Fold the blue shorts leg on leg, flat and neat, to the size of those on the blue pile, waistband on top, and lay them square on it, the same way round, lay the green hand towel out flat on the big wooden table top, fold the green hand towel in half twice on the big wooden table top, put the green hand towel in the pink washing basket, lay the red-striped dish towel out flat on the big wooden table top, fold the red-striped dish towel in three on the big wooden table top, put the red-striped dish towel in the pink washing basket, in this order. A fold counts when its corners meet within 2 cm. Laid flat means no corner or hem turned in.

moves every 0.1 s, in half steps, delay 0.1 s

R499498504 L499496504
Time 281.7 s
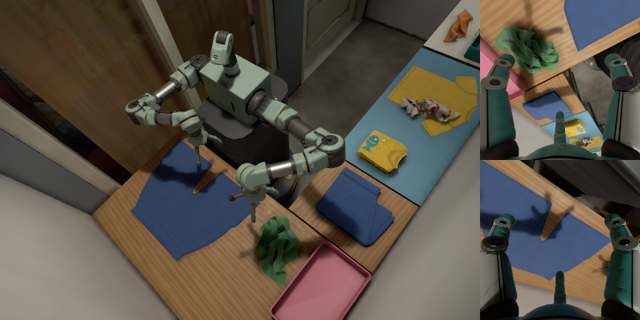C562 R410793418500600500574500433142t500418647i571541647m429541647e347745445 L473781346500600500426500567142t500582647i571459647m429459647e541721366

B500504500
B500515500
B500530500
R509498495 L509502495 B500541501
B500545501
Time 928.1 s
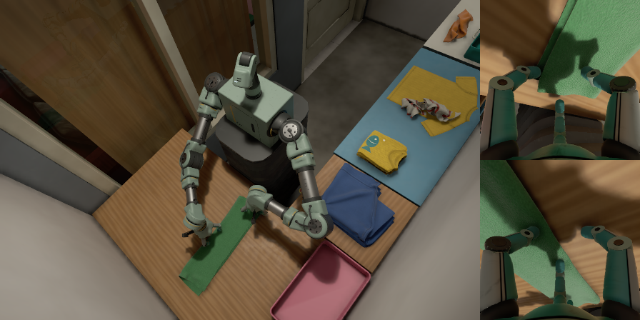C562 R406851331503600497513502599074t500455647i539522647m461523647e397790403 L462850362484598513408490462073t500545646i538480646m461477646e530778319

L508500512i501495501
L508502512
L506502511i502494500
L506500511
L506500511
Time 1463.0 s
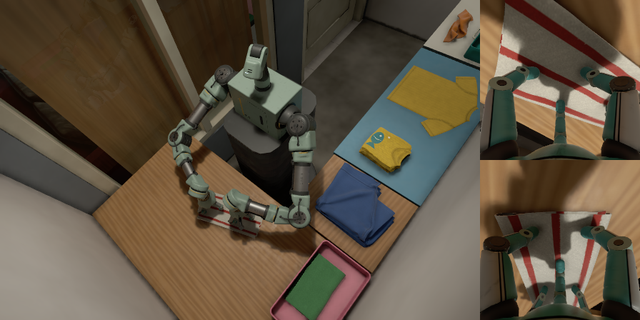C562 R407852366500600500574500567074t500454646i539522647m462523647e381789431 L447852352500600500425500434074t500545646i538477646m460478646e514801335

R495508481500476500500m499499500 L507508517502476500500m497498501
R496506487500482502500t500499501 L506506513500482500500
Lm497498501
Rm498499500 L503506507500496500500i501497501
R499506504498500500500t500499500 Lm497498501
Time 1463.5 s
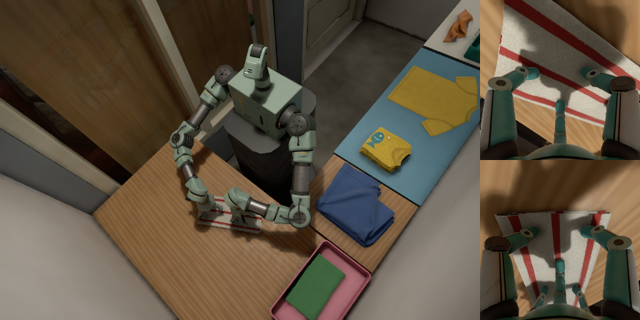C562 R406852363500600500566500575074t500455647i539522647m462523647e383789429 L447852354500600500433500426074t500545646i538477646m460478646e514800335

hold
Ri500498501m498500500 Lm498498501
R498508502500498500500 L501506506500498500500i501498501
R497508495500492500500i500499501 L504508511500490500500i502498501
R496506487498482498500t500500501 L505508517500482500500t500501501
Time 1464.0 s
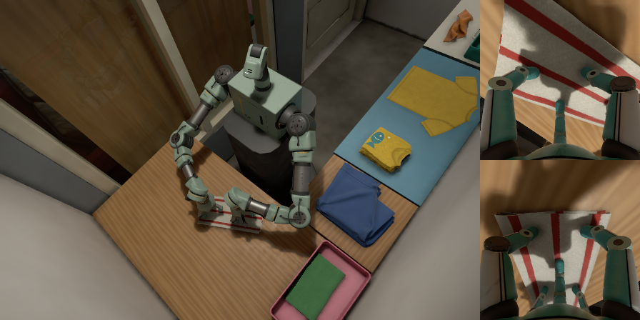C562 R406852363500600500565500576074t500454647i539522647m461522646e383789429 L447852354500600500434500425074t500545646i539478646m461478647e514800335

R497506481498476498500 L507506519500476498500
R499508480498474498500 L507506521500474498500
R503508480498474500500t500499500 L507508521500472500500i501496501
R505508483498474500500m501500500 L508508524500472500500
R507508483498472500500 L508508524500472500500m497497501
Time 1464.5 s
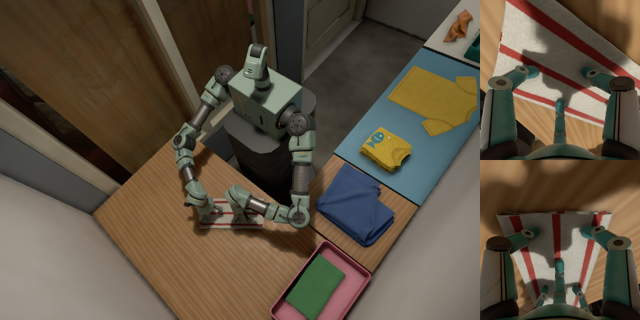C562 R406852358500600500551500586075t500455647i539523647m460522647e387789426 L448852358500600500449500414074t500545647i539478647m461478647e514799335

R509506483500472498500i499497500 L508508526500474498500
R509506483500472498500 L508508526500474498500
R511506484498472498500 L508508526500474500500t500500499
R513508484498472500500 L510506526500474500500i500497501m496497501
R514506486498474500500t500498499m500501500 L509508528500472500500
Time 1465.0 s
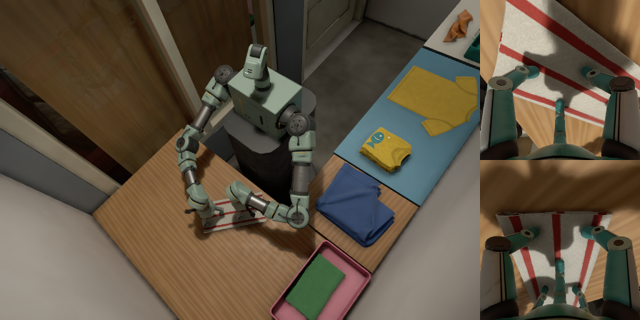C562 R407852354500600500534500594074t500456647i539523647m461522646e390789423 L449852362500600499465499406074t500545647i539478647m461478647e513799334

R518506487498474500500 L509508528500474498500
R518506489498474498500 L508506528500474498500i501496501
R520506491500474498500i499497500 L509506528500474498500
R522506491500474498500t500500501m499500501 L509506530500474500500m498496501
R523506494498476498500 L509508530500476500500i502496501
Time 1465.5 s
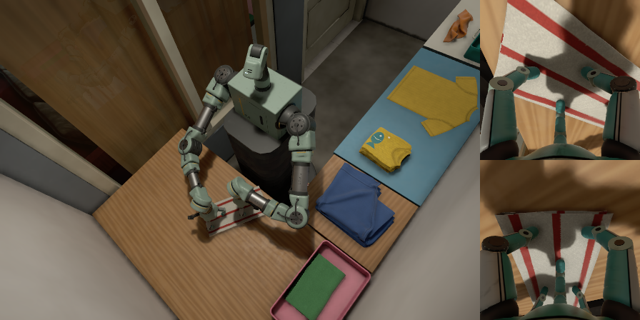C562 R411852351500600501514499599075t500454646i539523646m462523646e395789419 L451852367500600500486500401074t500545646i538478647m460478647e512798334

R525506494498476498500m498500501 L509506528500476500500
R525506496498476500500 L509508528500478498500
R525506496498476500500i498497501 L509506528500478498500i503496500m500497500
R527506496498478500500 L509506528500478498500
R529506499500478498500 L511506528498480500500i504496500
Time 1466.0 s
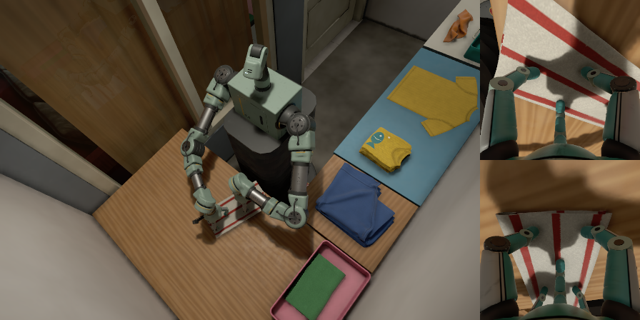C562 R416852349500600500496500600074t500454647i539522647m462523647e398790417 L452852372500600500503500400074t500545646i537477647m459477647e511797334

R528506501500480498500t500501500 L511506528498480500500m501497500
R528506503500480498500m497500500 L512506526500482498500
R528506503498482498500i498498500 L512508526500482498500i504497501m502497500
R528506503498482498500 L512506526500482498500i505497501
R526506504498484498500 L512506526500484498500
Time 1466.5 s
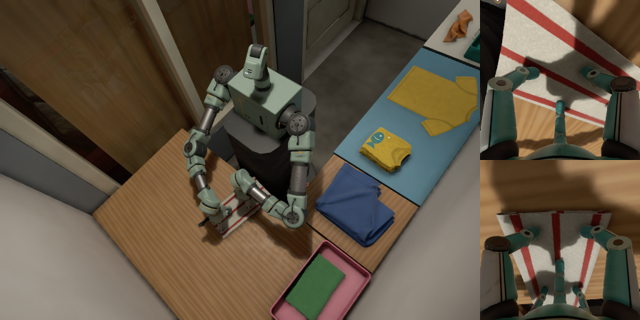C562 R421852349500600500482500598074t500455647i539522647m461522647e401790416 L454852376499600500518500402075t500545646i538478646m459477646e510797334

R526506504500484498500 L510506524500486498500m502497500
R523506506500486498500 L510506522500486498500t500500501m503498501
R523506506500488498500i499499500 L511506520500488498500
R515506507500492498500i499499501m499500501 L508508515
Ri500499501 L506508511i505496501m503498500
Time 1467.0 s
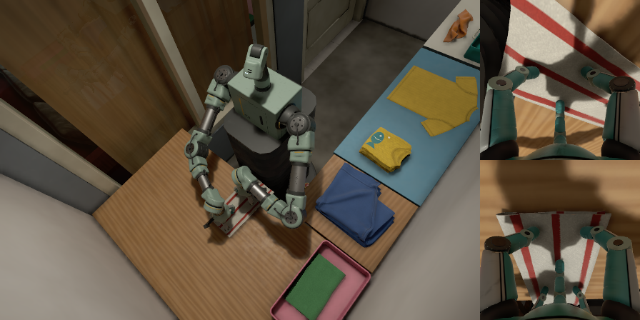C562 R425852349500600500473500596074t500455647i538522646m460522647e402791415 L455852379499600500527500404075t500545647i539477646m460477647e509797334

L505508509
Rt500499500 L505508509500500498500t500499500m503498500
Rm499501500
Ri499499500
R503506505 L505506507
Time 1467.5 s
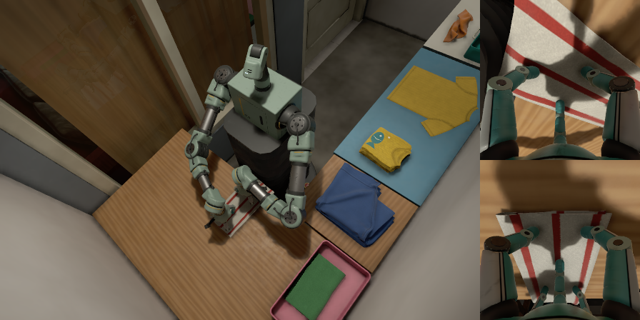C562 R426852349500600500472500596074t500455647i539522647m461522647e402791415 L455852380499600500528500404075t500545647i539478646m460477647e508797334

R503498505i499500500 L505498507m504498500
R501486506 L505486507
R499470506 L503472505
R495456507498502500500i500500501 L499460504i501499500m501500500
R489446516498510500500i501500500m501500500 L499458504i497503500m498502500
R480442525500518500500 L500464502i496503499
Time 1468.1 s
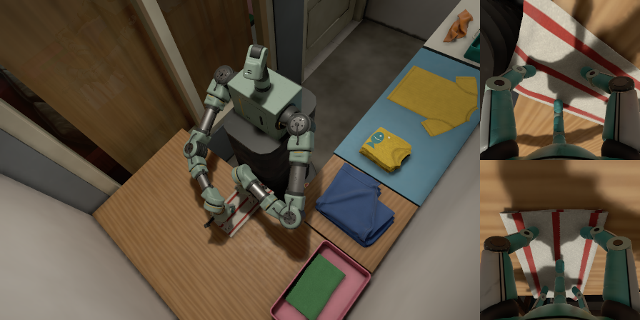C562 R426847349500600500473500596074t500455647i538522647m460523647e399788416 L456848380500600500527500404076t500545647i543474647m464475647e506792332

R472442536500524500500 L500472500m498502500
R462446542500526500500 L500478498
R457452552500526498500 L500480498i499501500
R452456557500526498500 L500482498
R452460557502526498500 L500484498
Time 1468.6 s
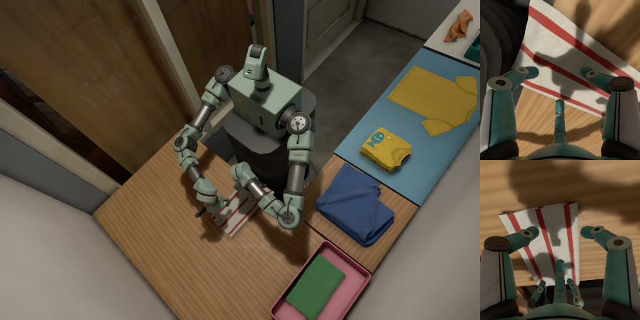C562 R419836358501600499490501600074t500455647i539522647m461523647e386780422 L456842379500600500527500404073t500545647i539477646m462478647e505788331

R454466555502526500500 L500488498
R457472552502528500500 L500490498498502502500
R461478550500528500500 L498490498
R461478548500528500500 L496490497495504503500
R464480547500528500500 L497490495495504503500
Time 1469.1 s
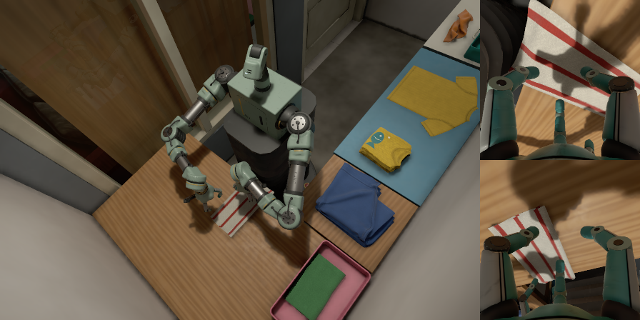C562 R409830369500600499511501599074t500455647i539522647m461523647e375775432 L456840378499600499527500404073t500545647i539477647m462478647e505786330

R464480547502530498500 L497490495495506503500
R464482547502530498500 L497492495497506504500e506506501
R463484549500530500500 L495492495497506504500e506510503
R463486549500530500500 L495494495497506504500e506506501
R465486549500530500500 L495492493495504503500
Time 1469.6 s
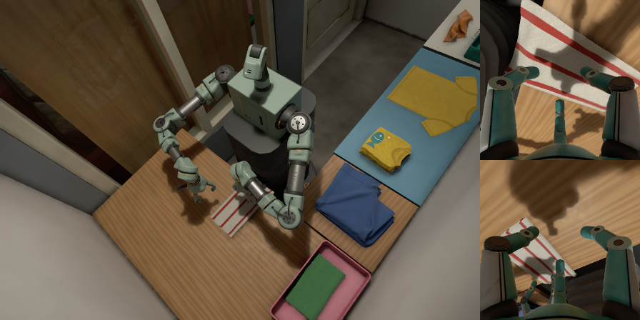C562 R401826379501600499533500594074t500455647i539522647m461523647e366770442 L455839377497600497523498403073t500545647i539477647m462478647e506786330

R465486549502530500500 L495494493495504503500
R465488549502528500500 L495494493495504503500
R466490547500528500500 L493494493497506504500
R468492543500526500500 L493496493497504504500
R473494540500524500500 L493496493497504504500
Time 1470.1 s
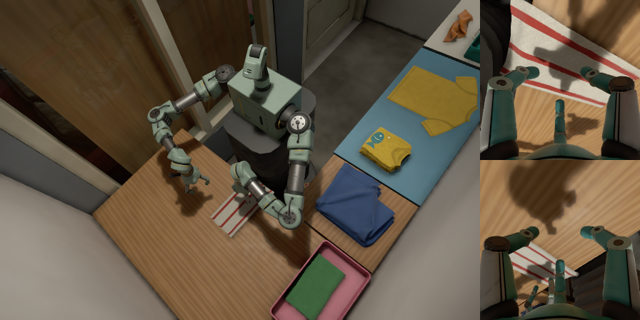C562 R393824389500600499553500585074t500455647i539522647m461523647e360766453 L453838375494600495519496402073t500545647i539477647m462478647e506786330

R481496531500518500500 L495498495
R486498524500514500500 L497496495498502502500
hold
R497498508
hold
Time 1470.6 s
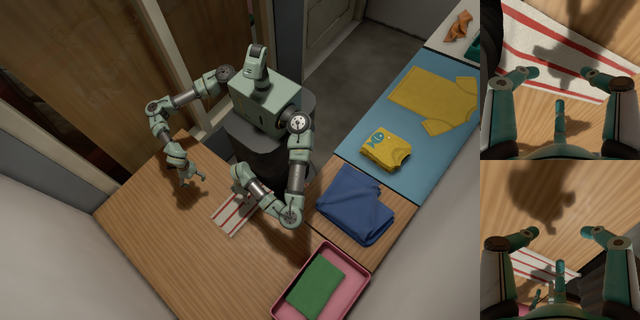C562 R389824394500600499562500578074t500455647i539522647m461523647e358765458 L452838374493599493518495402073t500545647i539477647m462478647e507786330

L502498502
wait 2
B493500500
B481500500
R505496505500500500500 B466500500
B454500500
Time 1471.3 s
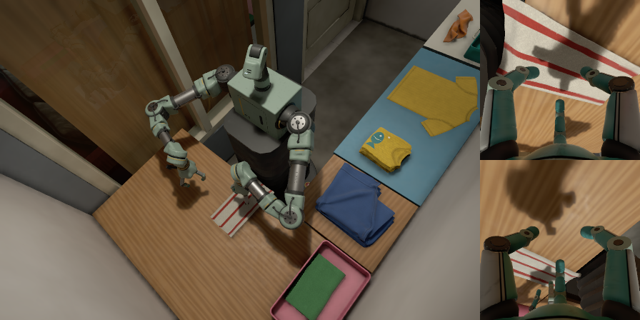C562 R391825397501600500562499578074t500455647i539522647m461523647e363765463 L454838376493600494518495402073t500545647i539477647m462478647e511785335

B444500500
B437500500
R500498500 B434500500
B435500501
B439500501
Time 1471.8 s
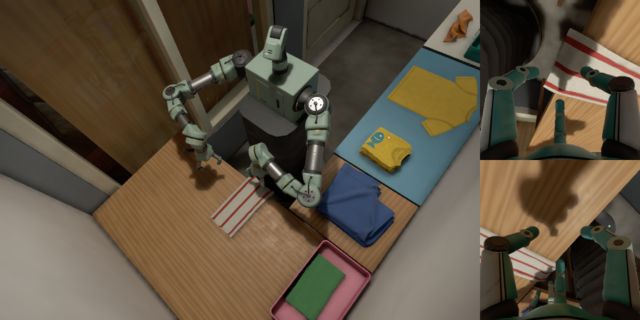C562 R413824420500600499562500578074t500455647i539522647m461523647e385765486 L476837399492599493518494402073t500545647i539477647m462478647e533786358

B446500500
B456500500
B468500500
B482500500
hold
